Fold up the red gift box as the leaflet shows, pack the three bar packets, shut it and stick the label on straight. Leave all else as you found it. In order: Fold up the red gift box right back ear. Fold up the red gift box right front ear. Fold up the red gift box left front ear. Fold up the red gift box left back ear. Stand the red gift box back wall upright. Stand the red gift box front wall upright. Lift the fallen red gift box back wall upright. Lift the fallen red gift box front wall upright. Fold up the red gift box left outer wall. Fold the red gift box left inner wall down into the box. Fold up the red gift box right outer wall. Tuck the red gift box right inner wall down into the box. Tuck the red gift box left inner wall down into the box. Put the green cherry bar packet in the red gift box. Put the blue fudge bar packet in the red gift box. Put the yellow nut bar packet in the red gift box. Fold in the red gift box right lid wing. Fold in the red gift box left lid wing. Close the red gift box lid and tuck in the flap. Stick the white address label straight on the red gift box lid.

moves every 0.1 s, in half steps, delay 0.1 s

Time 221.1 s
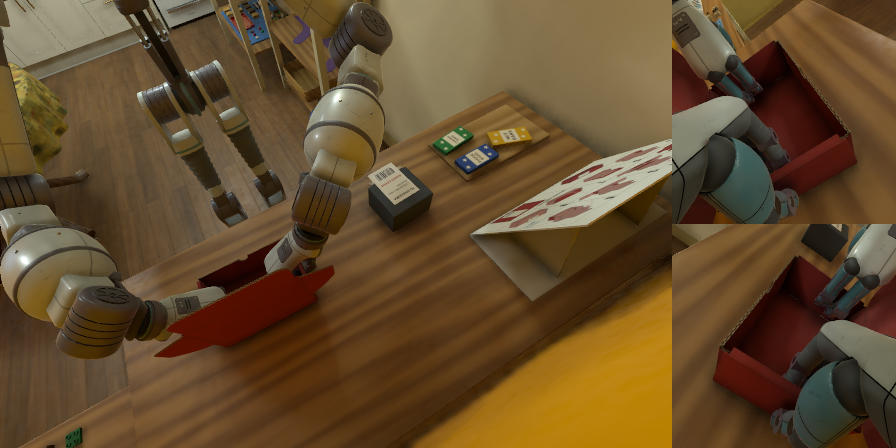C558 R416663294487599492588515545003t522547651i529571653m506572652e312613347 L464660318514599507588484546009t522457651i530428653m506428651e503595431

Lt499508501i500492500m500492502
Lt499514502i499486501m500486503
Lt500511502i499485501m500489502
L502504500i499487502
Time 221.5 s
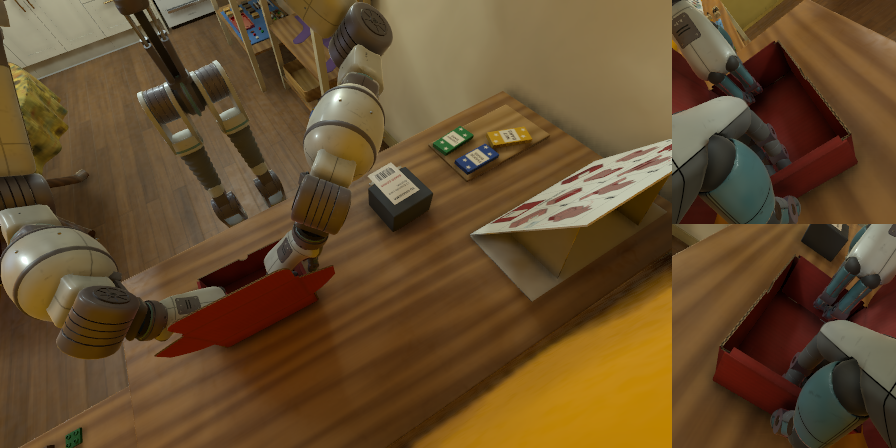C558 R416663294487599492588515545003t522547651i529571653m506572652e312613346 L463659318514599506588484546030t521467652i530417653m506417653e503594431

Lt500501501i500495501m499498501
L502500500500500502500i500502501m499499501
L502480500496500509500i501505500e510494510
L504458501492500518500e519492520
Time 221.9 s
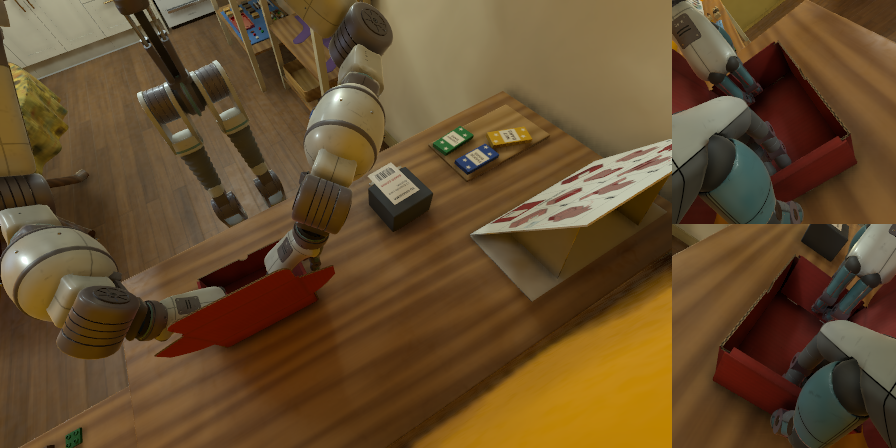C558 R416663294487599493588515545003t522547651i529571653m506572652e312613347 L464659318514599506588485546038t521470653i529411655m505412655e503594431

L508436500490500521500i500502500
L505432503492500520500
L499440513490500521500
L492456526489500523500
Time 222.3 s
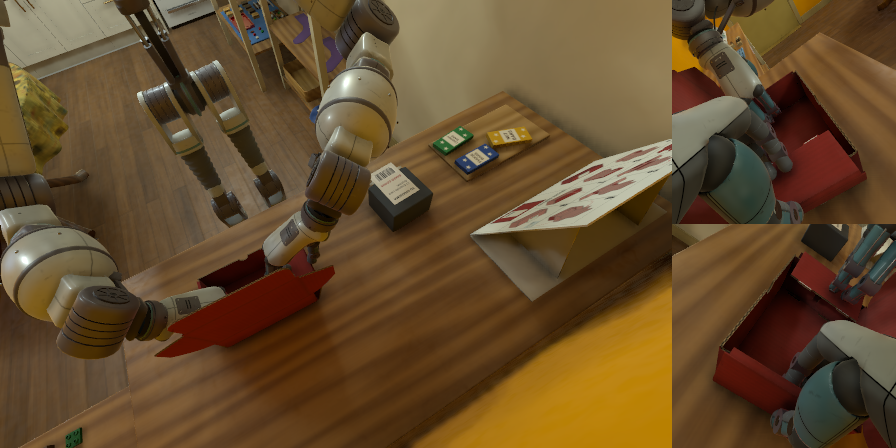C558 R416663294487599493588515545003t522547651i529571653m506571652e312613346 L464646319500600499589500546037t521470653i530414655m505412655e507593436

L489468535489500525500m500501500
L482466531489500525500t500499500i500503500m500502500
L446470506t500496500i500506500m500505500
L401474481499498504500t500495500i500506500m500505500
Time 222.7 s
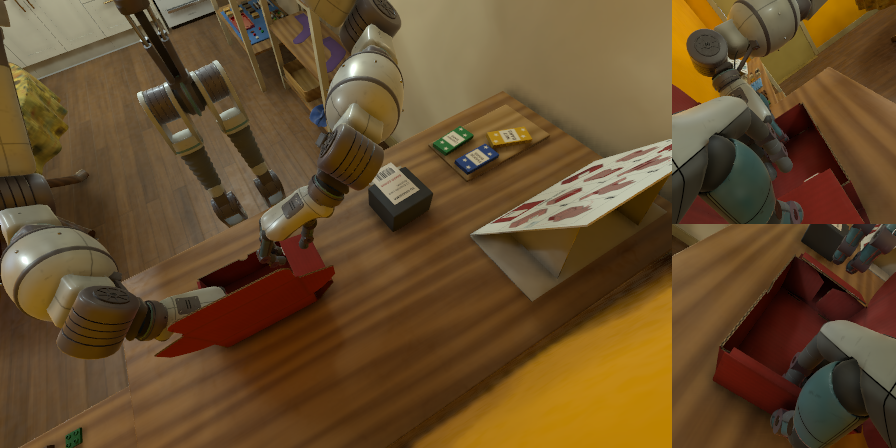C558 R416663294487599492588515545003t522547651i529571653m506571652e312613346 L460638325485598491587518546035t521470653i530415655m505414655e510595446

L371484463502494500500i500506500m500505500
L367500464502490498500t500496500i500506500m500505500
L370520470502486498500t500496500i500506500m500505500
L377528472502486498500t500496500i500506500m500505500
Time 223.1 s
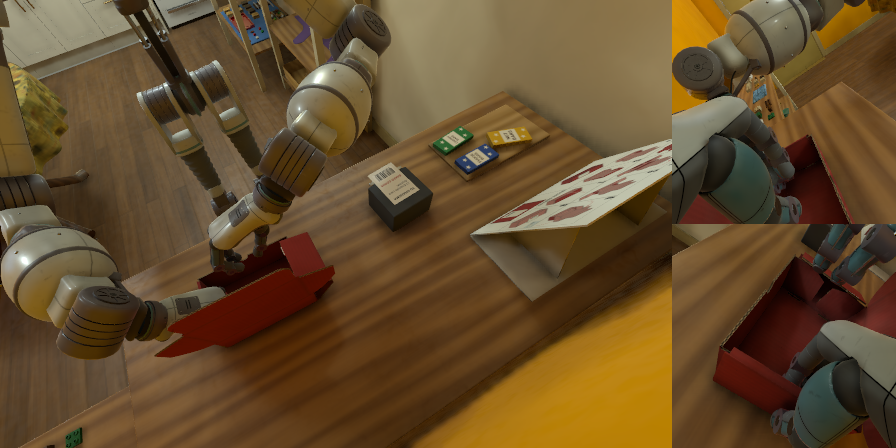C558 R416663294487599493588515545003t522547651i529571653m506571652e312613346 L435636318486599491585517550022t522464653i530423655m505421655e504599439

L396512468502494498500t500496500i500506500m500505500
L418494461502502498500t500496500i500506500m500505500e464500438
L440502460500506498500t500496500i500507500m500506500
L454526467t500495500i500506500m500506500
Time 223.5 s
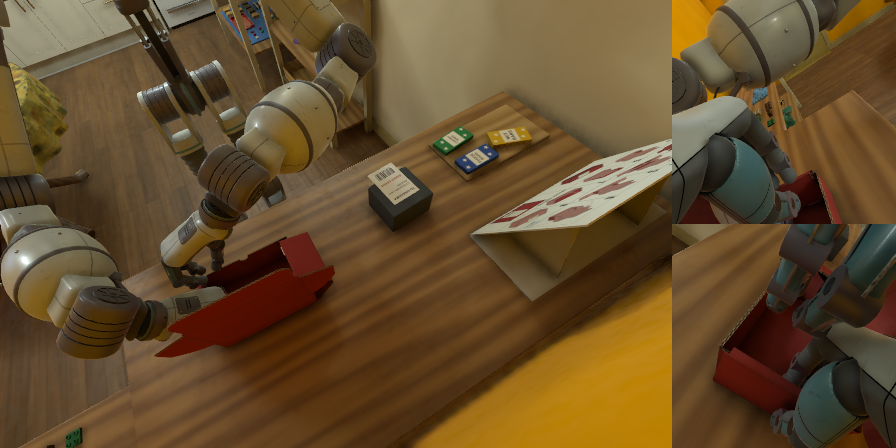C558 R416663294487599492588515545003t522547651i529571653m506571652e312613346 L416637312488599492584514553010t522459653i530431655m505427655e494602428

L475528479t499495500i500504499m500506500
L492512492500500500500t499495500m500506500
L500502498t500495500
Lt500495500
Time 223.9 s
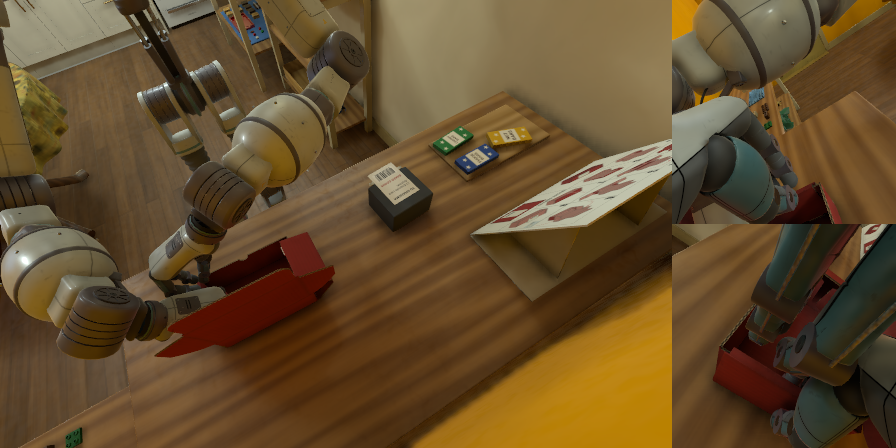C558 R416663294487599493588515545003t522547651i529571653m506571652e312613346 L411641309488599493584514552000t521454653i530436654m505435655e490603423

Lt500497499i500502499m500502499
Lt501486495i500510496m501505497
Lt503473488i499519492m501509495
L502502500t503479492i499514494m501505497
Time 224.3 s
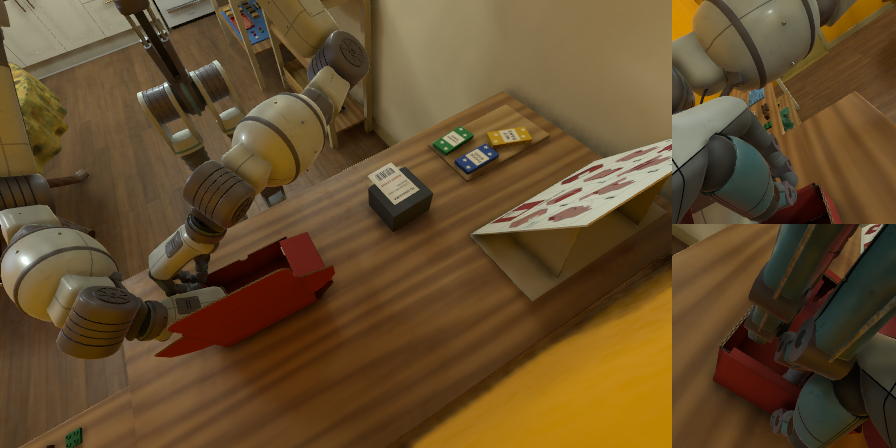C558 R416663294487599493588515545003t522547651i529571653m506571652e312613346 L411640309488599492584514552000t521449652i530436654m506438653e490603423

Lt502489496i500509497m500501500
Lt502496499i502504499m500499501
Lt501501500i501500500m499497501
hold
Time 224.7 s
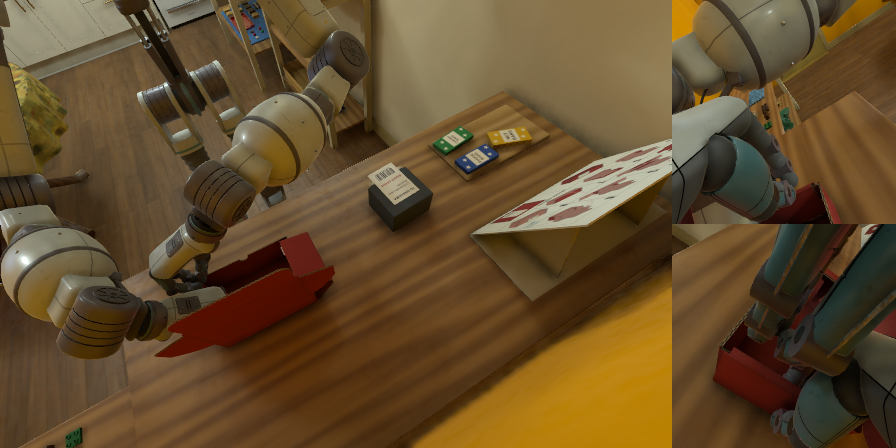C558 R416663294487599493588515545003t522547651i529571653m506571652e312613346 L411640309488599492584514552000t521449652i530436655m506438654e490603423

Lt500501499m500499500
L499508496
L499520494t500499499
L498530492t502486495i500509496m500504498
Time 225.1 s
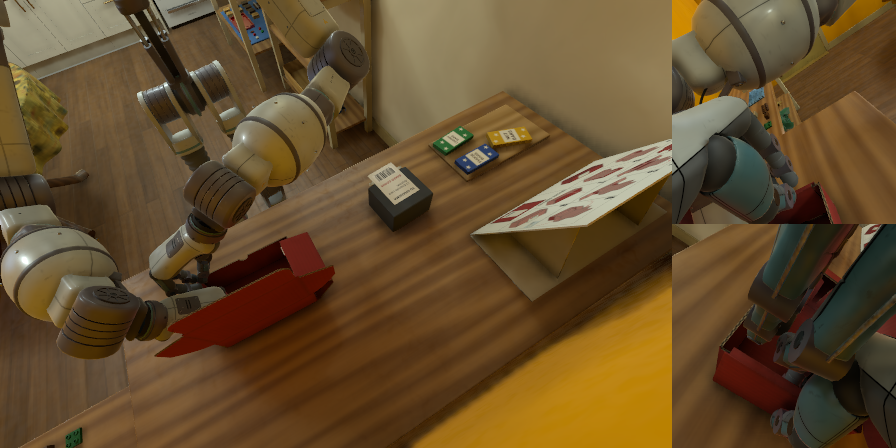C558 R416663294487599492588515545003t522547651i529571653m506571652e312613346 L411641309488599492584514552000t520451652i530436654m506437654e490603423

L500534492t504473489i499518492m501509496
L500530492t505469486i499520490m501510495
L501526496t503478490i498514493m501506497
L502522498t502487494i499510496m500503498
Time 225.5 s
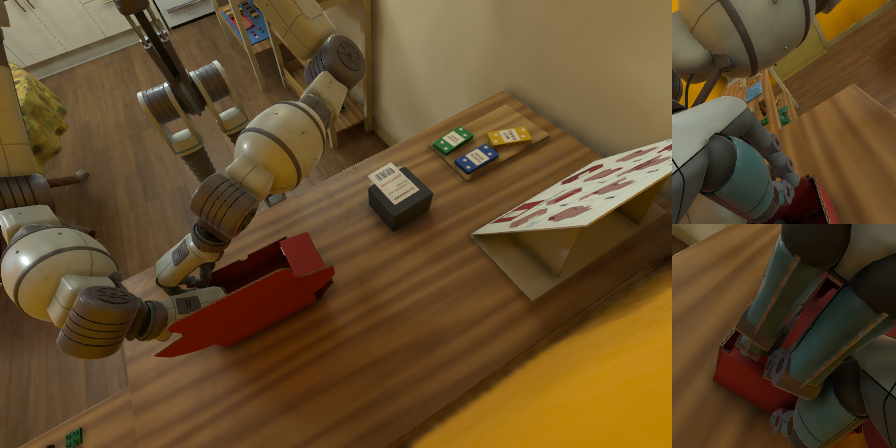C558 R416663294487599493588515545003t522547651i529571653m506571652e312613346 L411647308488599492584514552000t519446651i529437654m506439653e488605423

L504524499t502494497i501506498m500502499
L502532502t500502500i498501500m499500501
L504538501t500505501i499498501m499499501
L506542501
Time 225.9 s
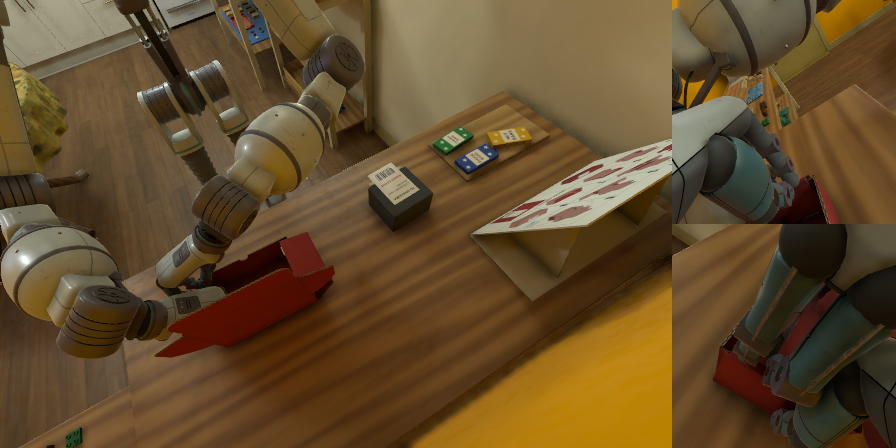C558 R416663294487599492588515545003t522547651i529571653m506571652e312613347 L410647307487599492584516552000t520449651i531437654m505439653e487606423

hold
Lm500499501
hold
hold
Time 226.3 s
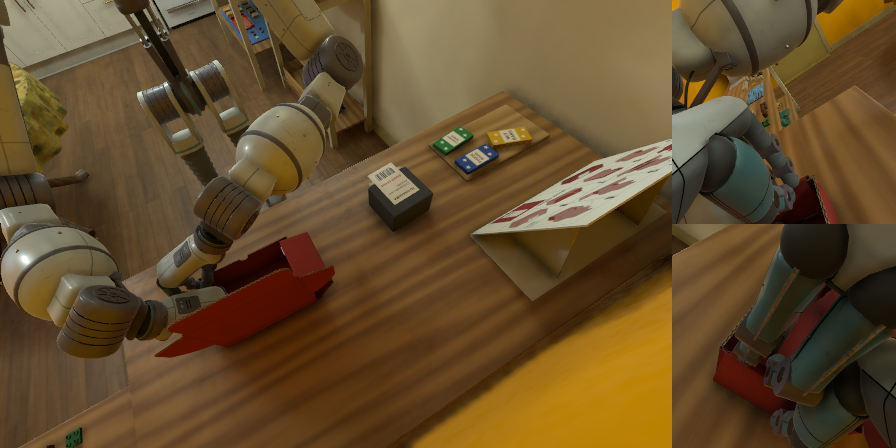C558 R416663294487599492588515545003t522547651i529571653m506571652e312613347 L410648307486599492584516552000t520451651i531437654m505439653e486606424

hold
L506514501i500499501m500499501
L506494501t501500500
L506496499t500499500i500501500m501500500
L507504496t501496500i499503499m501499500
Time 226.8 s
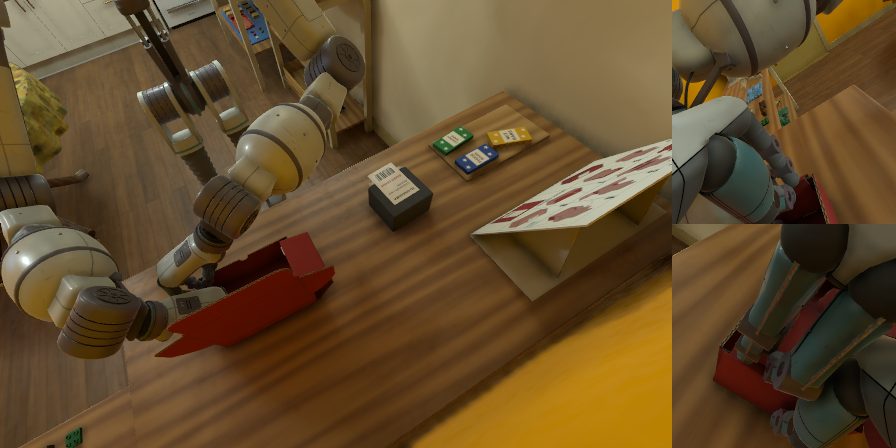C558 R416663294486599493588515545003t522547651i529570652m506571652e312613346 L411647308487599493584515552000t520451651i531436655m505438654e487606424

L505514497t501495499i499503498m500500499
L505520497t501496499m500501499
L504526499t500500501i499502499m500501500
L506532499
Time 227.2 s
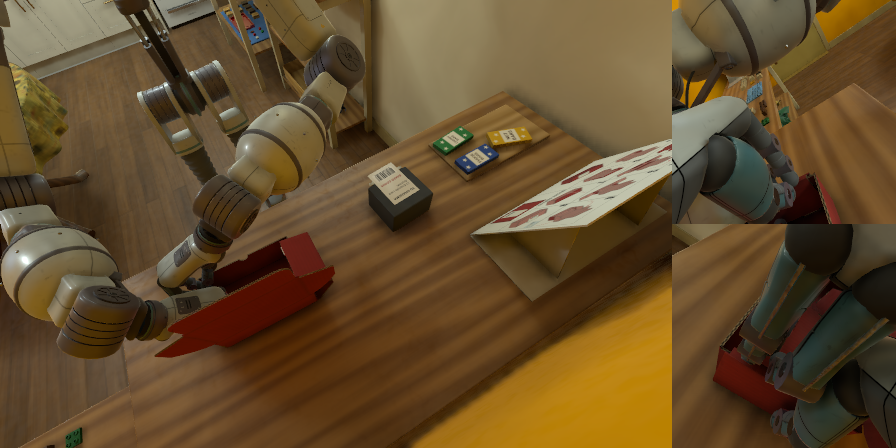C558 R416663294487599492588515545003t522547651i529571652m506571652e312613346 L411647307487599492584515552000t521449651i531435655m506438654e487606423

L506538499
L506544499t501499500
Lt501499499
Li500502500
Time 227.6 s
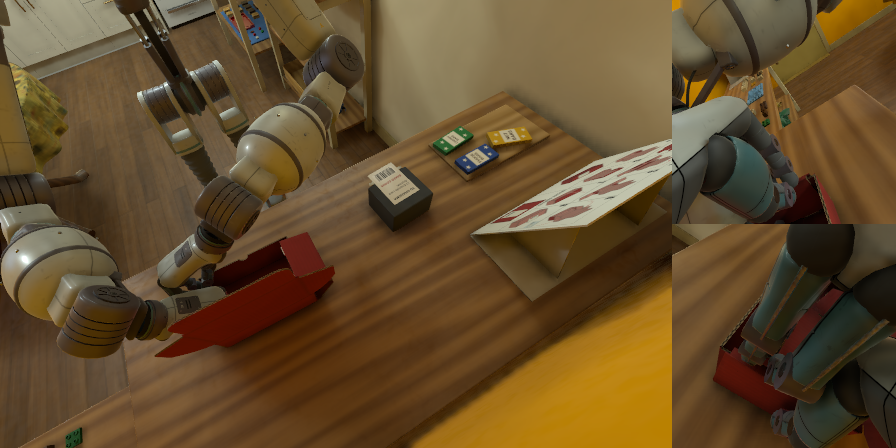C558 R416663294487599492588515545003t522547651i529571652m506571652e312613347 L411647307486599492584516551000t520450653i530436654m506438654e487606424

hold
hold
hold
hold
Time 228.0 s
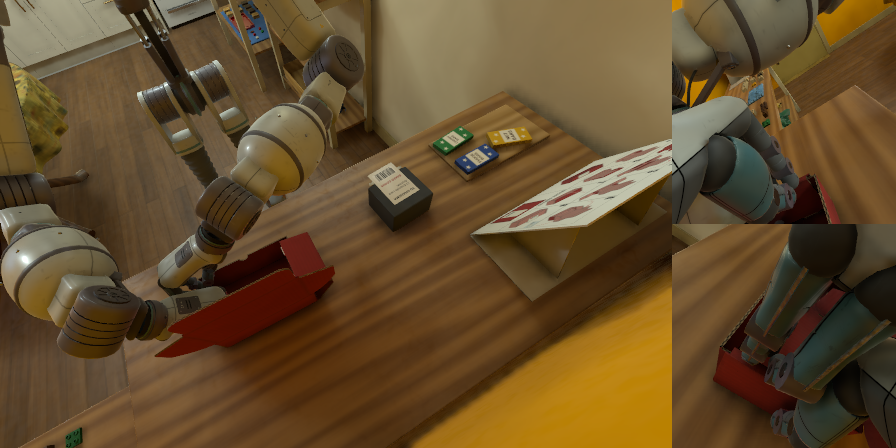C558 R416663294487599492588515545003t522547651i529571652m506571652e312613347 L411647307486599492584517552000t520451652i530437655m506438654e487606424

hold
Rt504526489i500485494m500494498
Rt503520493i500489496m500496499
Rt502516495i500491497m500498500
Rt502513496i500493498 L506544501
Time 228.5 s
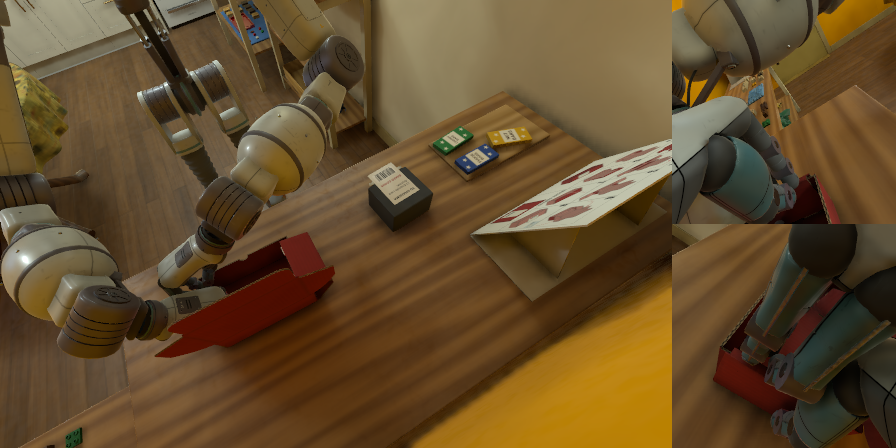C558 R416663294487599492588515545004t522547651i529571653m506572652e312613346 L411647307486599492584517552000t520451652i530437655m506438654e487606424

Rt502512496i500494498m500499500
Rt502510496i500495498 Li500500499m500499500
Rt502509497
Ri500496499m500499500
